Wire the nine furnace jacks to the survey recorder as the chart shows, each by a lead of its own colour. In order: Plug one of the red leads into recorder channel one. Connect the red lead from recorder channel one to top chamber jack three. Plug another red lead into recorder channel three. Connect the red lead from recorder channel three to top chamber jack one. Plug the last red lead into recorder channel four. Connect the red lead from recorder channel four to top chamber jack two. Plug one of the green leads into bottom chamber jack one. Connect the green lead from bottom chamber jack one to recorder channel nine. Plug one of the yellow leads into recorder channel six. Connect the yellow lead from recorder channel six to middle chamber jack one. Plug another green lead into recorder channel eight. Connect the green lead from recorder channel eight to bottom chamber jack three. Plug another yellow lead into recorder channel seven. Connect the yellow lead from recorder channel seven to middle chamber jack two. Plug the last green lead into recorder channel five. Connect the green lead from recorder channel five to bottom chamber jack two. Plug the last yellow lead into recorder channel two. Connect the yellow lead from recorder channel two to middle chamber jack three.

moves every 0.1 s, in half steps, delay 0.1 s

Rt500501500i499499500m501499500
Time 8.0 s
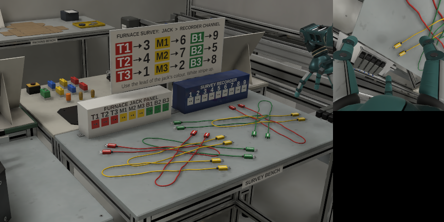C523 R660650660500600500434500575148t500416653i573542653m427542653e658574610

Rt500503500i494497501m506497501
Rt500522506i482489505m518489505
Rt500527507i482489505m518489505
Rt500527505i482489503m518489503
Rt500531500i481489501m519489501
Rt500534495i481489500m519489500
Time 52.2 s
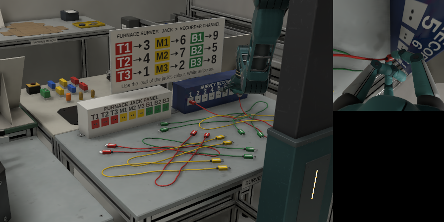C523 R590669704508572569508430571026t500530606i515508650m486508650e585623612

R466480436504490501500
R437480426506488500500
R415482421506484500500
R404482419506482500500
R401484419504482501500
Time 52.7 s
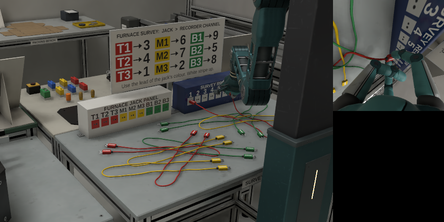C523 R573663685499569573499427569026t500530606i514508650m486508650e582628591

R401486419504482501500
R401488419503482503500
R399490418502480504500
R399492418502480504500
R398494419500480503500
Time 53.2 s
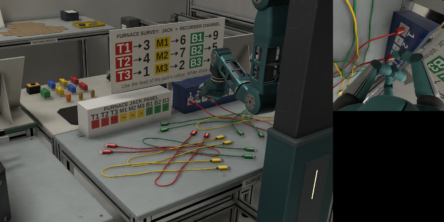C523 R548660663487566574489425566026t500530606i514508650m486508650e586629578

R399498421500480503500
R399500421497480503500
R398502419497480503500
R395504419496482502500
R395508419497482500500
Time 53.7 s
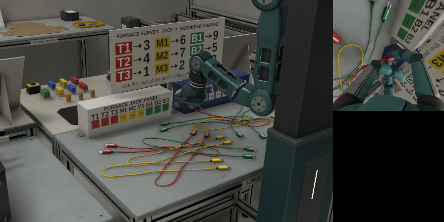C523 R522660642474567570480425564025t500530607i514508650m486508650e586629580

R395508419497480500500
R397510421496480499500
R397512421494480498500
R397514421494480498500
R397514421495480496500
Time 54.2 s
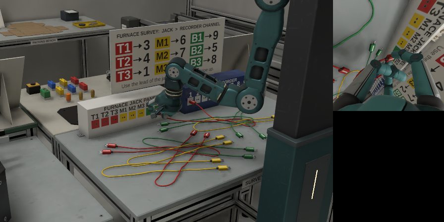C523 R498662624466569564469427561026t500530606i514508649m485508650e576628584

R401516428495482496500
R406518440495484496500
R420522470497488497500
R433524500497492497500
R451524526
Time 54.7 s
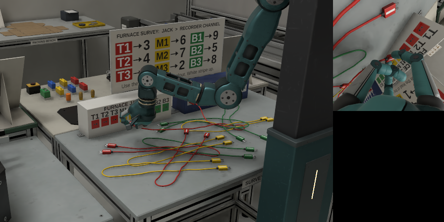C523 R474667610460571558459430558025t500530606i514508649m485508650e557624583

R463520537
R477514533500498500500
R486508522
hold
R499500502
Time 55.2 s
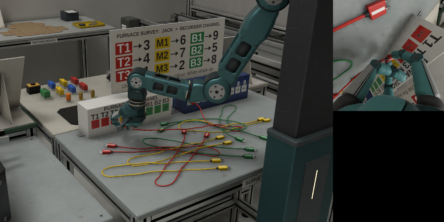C523 R467672617460572557457431558025t500530607i514508649m485508650e548621586

hold
hold
R496498505
R493496508
R487494512
R484494515
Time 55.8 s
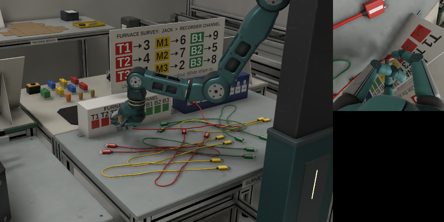C523 R466671618460572557458430558026t500530606i514508649m485508650e547620587

R484496518
R484498518
R487502518
R490502515
R488500514
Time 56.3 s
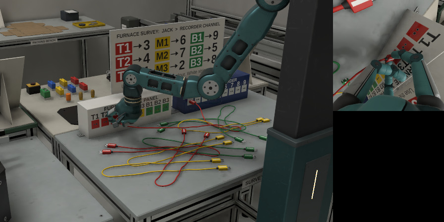C523 R463671622460572557457431558025t500530606i514508649m485508650e543618589

R488502511
R489502509
hold
hold
hold
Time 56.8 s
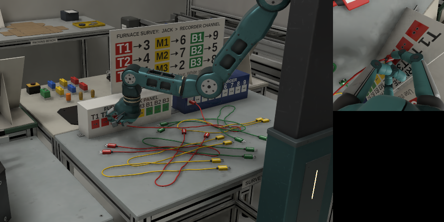C523 R462671623460572557457431558025t500530607i514508649m485508650e542618589

Ri507504499m493504499
hold
R493502508i507504498m493504498
Ri509505499m492505498
Ri505503502m496502502
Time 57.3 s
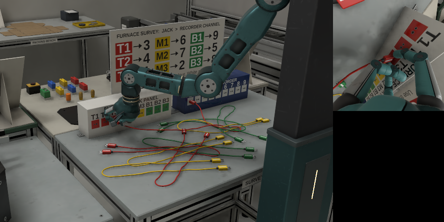C523 R461671624460572557458431558035t500530606i520512647m479512648e542617589

Ri500500503m500500503
Ri496498503m504498503
Ri497499503m502499503
Rm501499502
hold
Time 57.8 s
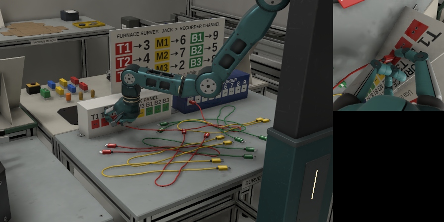C523 R461671624460572557458430558037t500530607i522513651m477513652e542617589

Ri500500501
hold
R501500498
R504500495
R509500489
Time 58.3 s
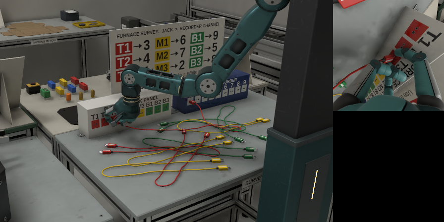C523 R461671623460572557458430558037t500530606i522513653m478513652e542618589

R518500479499502502500
R524502473
R521500476
R514500483
R507500492
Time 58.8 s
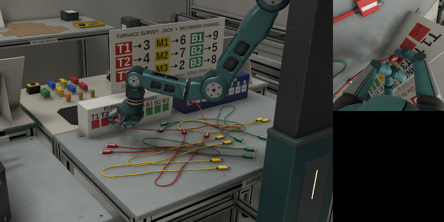C523 R466671618460572557459430559037t500530606i522513653m478513652e547620587

hold
hold
Ri491495500m508495501
hold
Ri492495500m508495500
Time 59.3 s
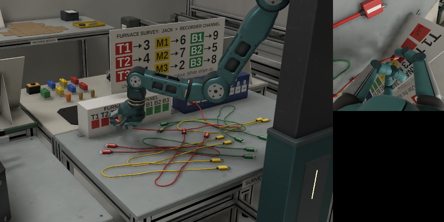C523 R466671618460572557459431559035t500530607i520512653m479512653e548621587

Rm505497499
hold
Rm503498499
R500500500
Rm501500500
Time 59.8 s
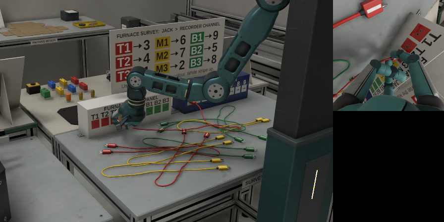C523 R466671618460572557459431559022t500530607i512507653m488507653e548621587

hold
hold
R497500503
R495498506
R491498511t500499498
R486498517m498501500
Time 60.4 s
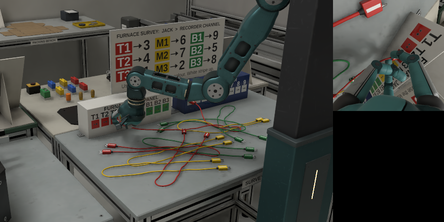C523 R466671618460572556458431559021t500530606i512507653m489506652e547620587

R480498523i500500499
R476498524i499500499m495503502
R473498525m492504504
R479500521t500500501i498499499m491505505
Rt500501502i497498500
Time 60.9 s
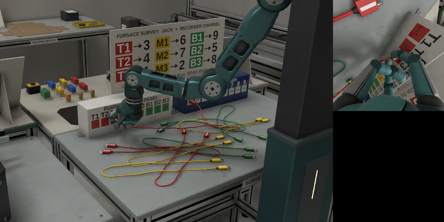C523 R465671619461573556458431559020t500529605i513507652m491505650e544619588

hold
hold
hold
R481500518
R485498514
R493494505
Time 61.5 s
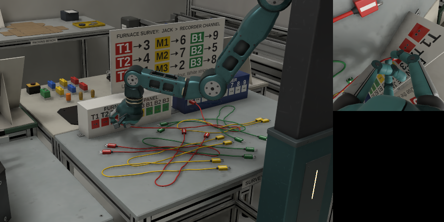C523 R465671619461573556458431559020t500530606i512507653m491505650e544619588

R501488493
R510476479502494501500t500499499i500500499m496502503
R516466466502488501500m496502503
R517466453500472500500t500500501i502501500m501500500
R509472447500458500500t500500501m502499499
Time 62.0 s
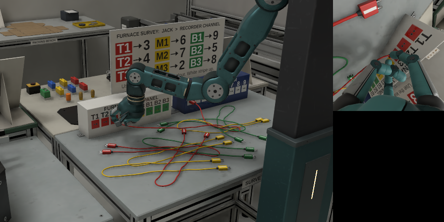C523 R466666614457572554455430556023t500529605i511507652m485509655e550621585

R502486446500444500500m503498498
R494498449500436500500
R490514454500434500500
R487524460500438500500
R488534471500450500500
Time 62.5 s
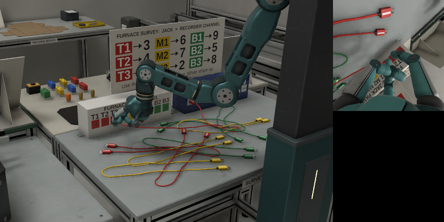C523 R465665600435572526433430527022t500529607i512507652m488507653e556624584

R488536484500464500500
R488532495500480500500t500500499
R489522504500492500500
R495512506t500500501
Rt500500501
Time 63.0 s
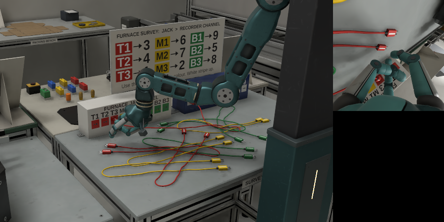C523 R462672597431572510429430511022t500529606i512507652m488507653e555624585

hold
hold
Rt500500498i509505501m492505500
Rt500500497i509505500
Rt500500498i508505500m492505500
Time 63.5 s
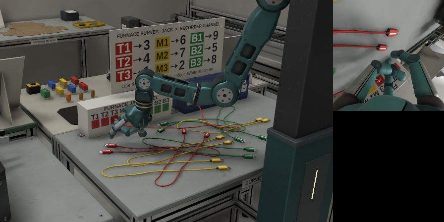C523 R462672597431572510429430511028t500529605i516509653m484509652e555624585

hold
Rt500500501
hold
Rt500500502
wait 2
R500508500
R500518500
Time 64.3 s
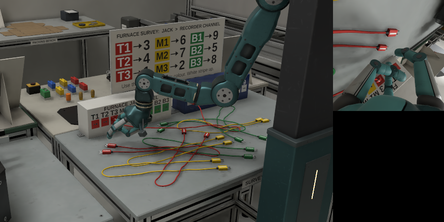C523 R462672597431572511429431511037t500529606i522513652m478513653e555624585

R500530500
R500538500
R501538498
R501532498
R500522500
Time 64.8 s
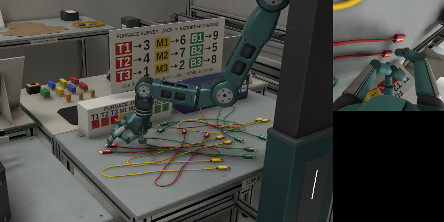C523 R462681597431572511429430511037t500529606i522513652m478513653e555624585

R500512500
R500504500
hold
hold
hold
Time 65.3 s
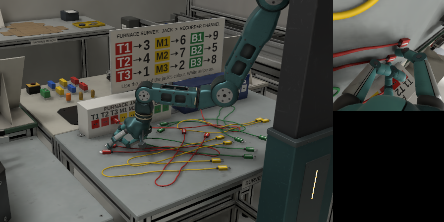C523 R462683597431572511429430511037t500529606i522513652m478513653e555623585

Ri492495500m508495500
Ri486492495m515491493
Ri484491492m516491492
Ri484491491m516491491
Ri485491491m515491491
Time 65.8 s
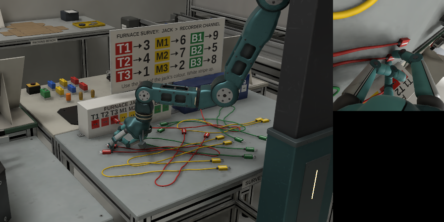C523 R462683597431572511429430511026t500529606i515509651m486508650e555623585

Ri485491491
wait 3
R500498500
R500492500
R501478498
R503466497
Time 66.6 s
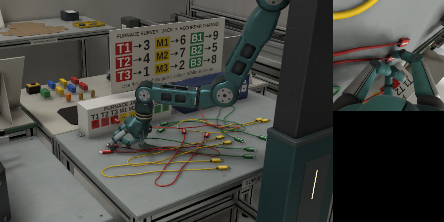C523 R462682597431572510429431511025t500529606i515508651m486508650e555624585

R506452490
R509446487
R509452487
R508468491
R504484495
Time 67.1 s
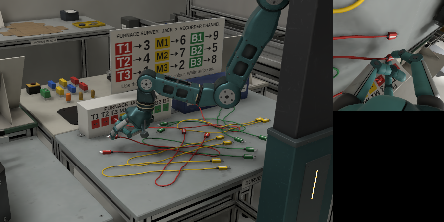C523 R464671595431572511429431511025t500529606i515508651m486508650e557624584

R501494498
hold
hold
hold
hold
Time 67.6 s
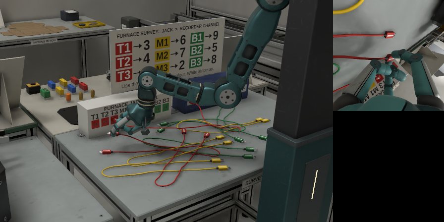C523 R465669594431572511429431511025t500529606i515508651m486508650e557624584

hold
R511498509500504500500
R525494519500506500500
R551488536500512500500
R572482552500516500500
R588478563500520500500
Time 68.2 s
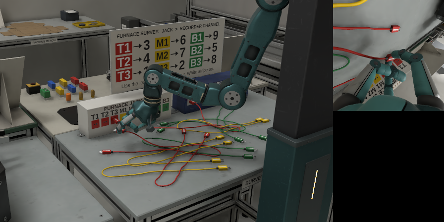C523 R472667599432572515430431515025t500529606i515508651m486508650e561626585

R593478570500520500500
R594480571503522500500
R594482571503522500500
R596484570500522500500
R597488571500524500500
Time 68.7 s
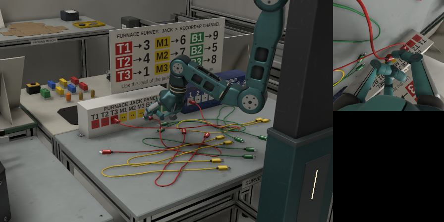C523 R498662619436572528434430529025t500529606i515508651m486508650e581629583

R597490571501524498500
R596492573501524498500
R596496573501524498500
R596500573503524500500
R596502573503522500500
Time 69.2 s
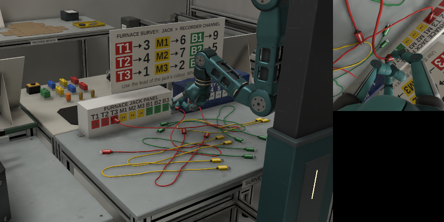C523 R521660636443572539440431541025t500529606i515508651m486508650e588628578

R595504574501522498500
R596508576501524498500
R596512576500524500500
R596514573500524500500
R595514574501524498500
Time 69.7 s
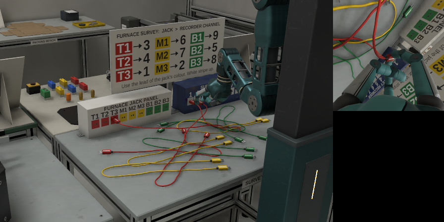C523 R548662657451572550451430552025t500529606i515509651m486508650e585628577

R585516573501522498500
R569520573500518497500
R539524568500514497500
R509526563501510498500
R485524553
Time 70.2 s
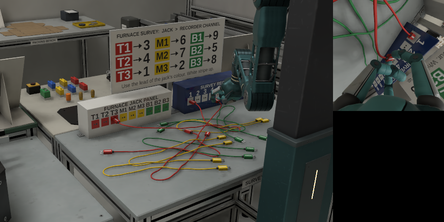C523 R562668674459572557458430558025t500529606i515509651m486508650e583628588

R476518546
R478512531
R486506519
hold
hold
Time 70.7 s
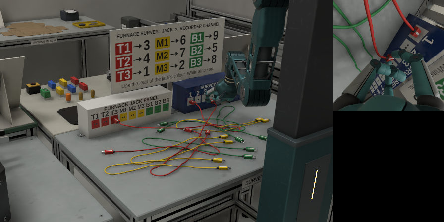C523 R558670682460572557459430559025t500529606i515509651m486508650e582628594

hold
R499500504
R496500510500498500500
R491498516500496500500
R489498519500496500500
R489500519
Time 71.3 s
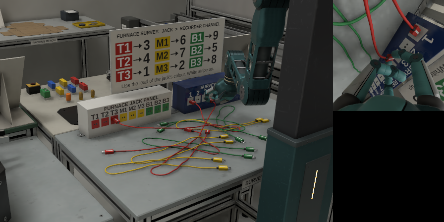C523 R557670684459572556458430558025t500529606i515509651m486508650e582627597

R490500518500498500500
R490502515
R490502515
R491502516
R493502515
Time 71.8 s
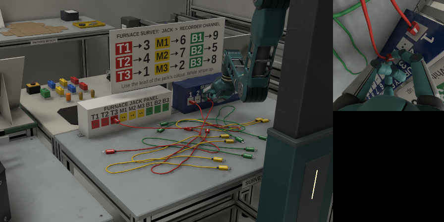C523 R555671687458572556457430558025t500529606i515509650m486508650e581626601

R492502512
hold
hold
Ri502501499m498501499
Ri507504498m493504498
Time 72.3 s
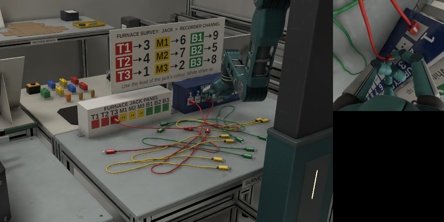C523 R555671687458572556457430558025t500529606i515509650m486508649e581626601

Ri507504498
Ri507504498m492504498
Ri505503502m494504502
Ri501501503m497501504
Ri498499503m501499503
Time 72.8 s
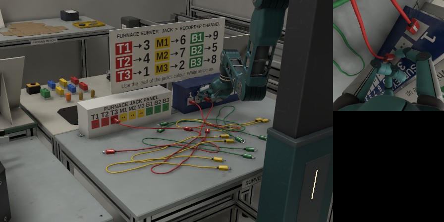C523 R554671689458572556457430557040t500529606i524514649m477513648e580626602

Ri498499502m501499503
Ri498499502
hold
Rm500500501
Rm500500502
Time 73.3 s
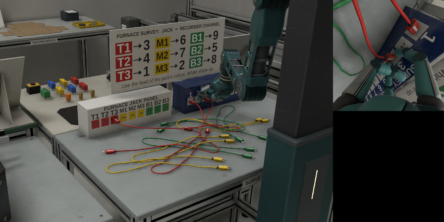C523 R554671689458572556457430557037t500529606i522513652m478513652e581626602

R500500500
R502500494
R506500487500502500500m499501501
R513500476m499500499
R516500469498504499500
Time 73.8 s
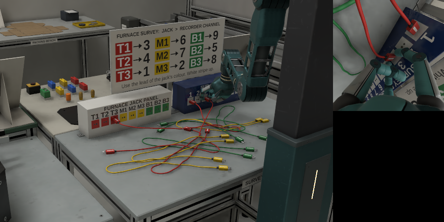C523 R555671687459572556458430558037t500529606i522513653m478513654e581627599

R514500472m500500499
R510500479
R505500491
hold
hold
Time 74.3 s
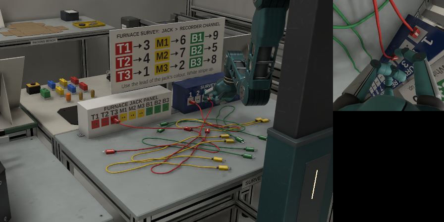C523 R557671682460572557458431559037t500529606i522513653m478513653e582628595

R500500500
Ri491495500m508495500
hold
Ri492495500m508495500
hold
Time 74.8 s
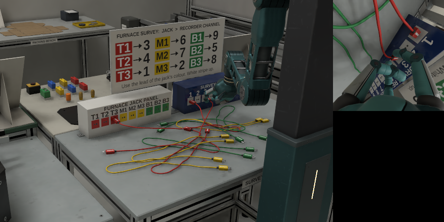C523 R557671682460572556458431559027t500529606i515509653m484509653e582628595

hold
hold
hold
hold
hold
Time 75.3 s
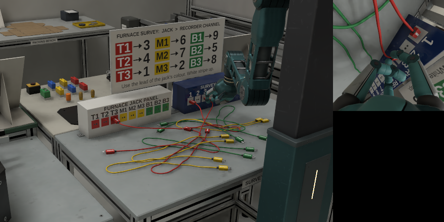C523 R557671682460572556458431559022t500529606i512507653m487507653e582628595

hold
R499500504
R496500507
R492498512
R489498519i501501500m501500499
R488498526t500500498i503502500
R485496532i505503501m502499499
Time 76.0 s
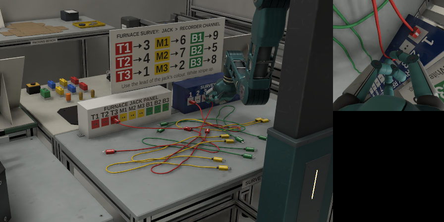C523 R557671682460573556458432560021t500529606i510506651m487507652e581627597

R484496534i507504504
R486498528m503498500
R485498527t500500501m504498500
hold
hold
